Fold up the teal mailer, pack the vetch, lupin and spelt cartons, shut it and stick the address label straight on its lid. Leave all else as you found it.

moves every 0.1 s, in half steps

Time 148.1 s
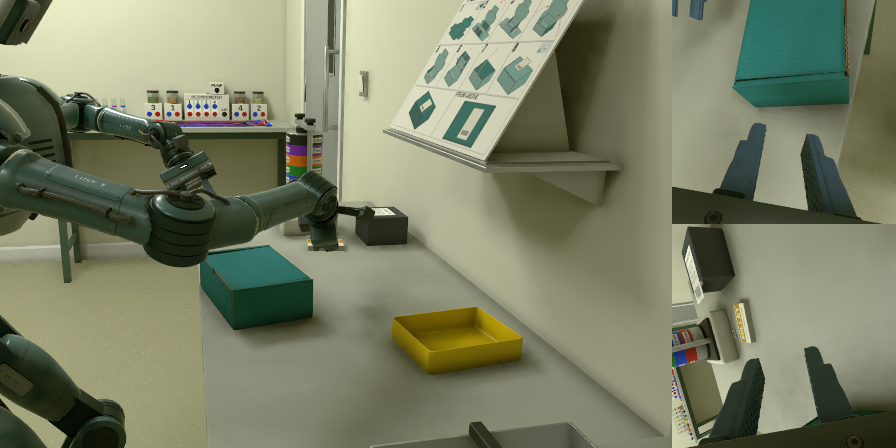C515 R497592560511557581502582442037e447559453 L433586583554570453416545469030e338540645

R545504523533548566500
R543504521530542565500
R534504516525532551500
R522502511516520532500
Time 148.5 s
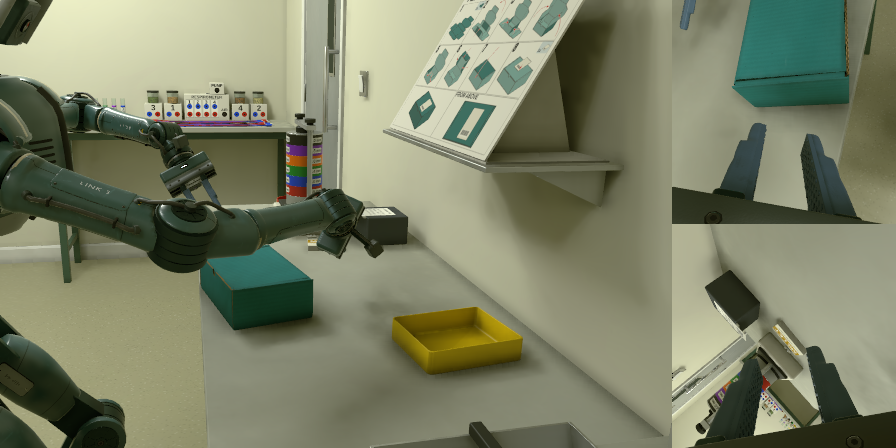C515 R505593564512546588454581464037e445564461 L433586583554570453416545469030e338540645

R511500505508512517500
R504500501
hold
hold
hold
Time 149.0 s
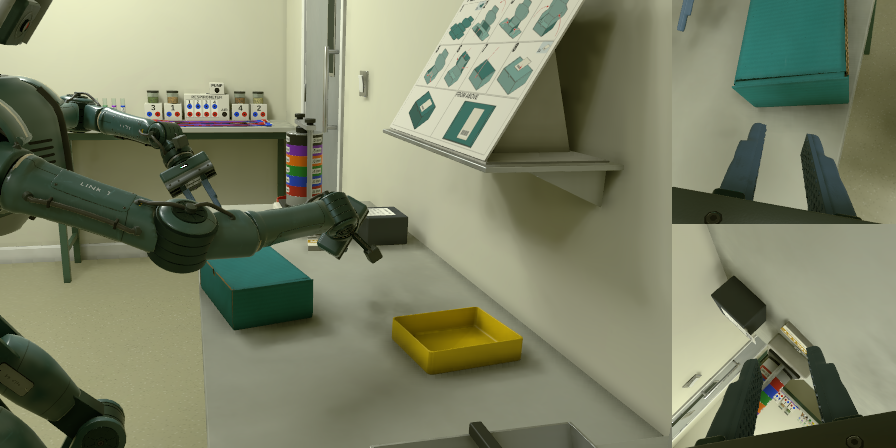C515 R506593564513545588449580467037e445565462 L433586583554570453416545469030e338540645

hold
R498498500
hold
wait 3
B500502499
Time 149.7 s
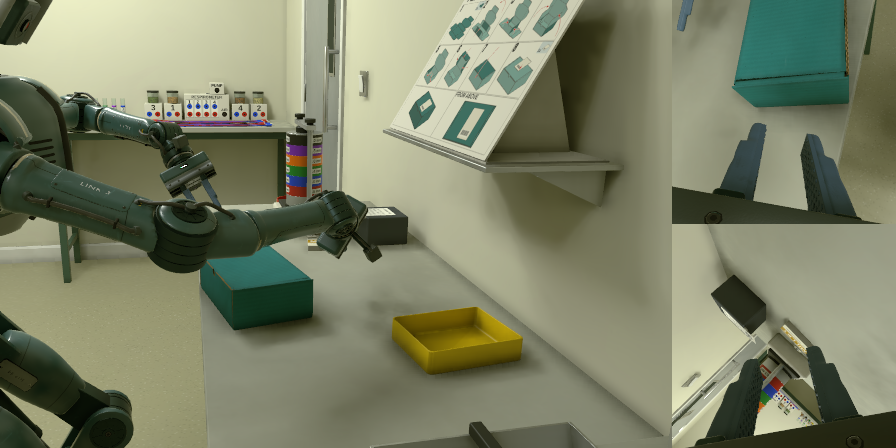C515 R505593564513545588449580467037e445565462 L433586583554570453416545469030e338540645

B500505498
B501509496
B501512495
B501515494
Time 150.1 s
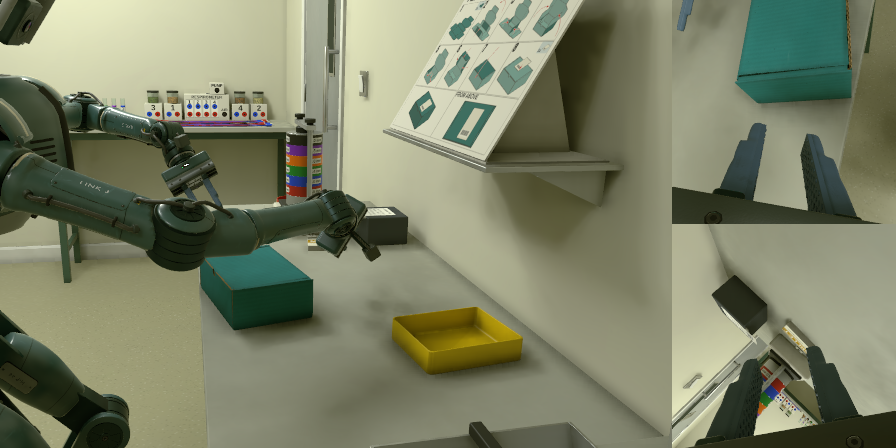C515 R505593566514545588449580468037e444565464 L433586585554570453416545470030e339540649

B501517493
B501520491
B501522490
B501525490
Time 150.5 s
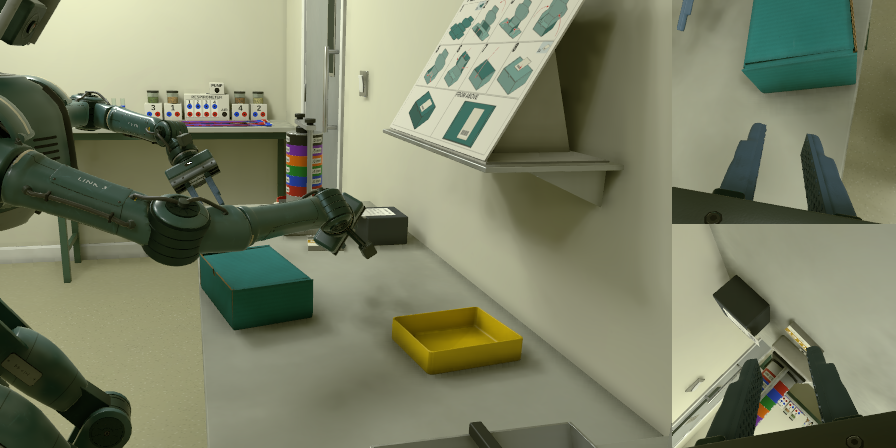C515 R505593570516545588448580469037e441565470 L433586591552570451415545472030e340540657

B501527489
B502529488
B502531486
B502533486
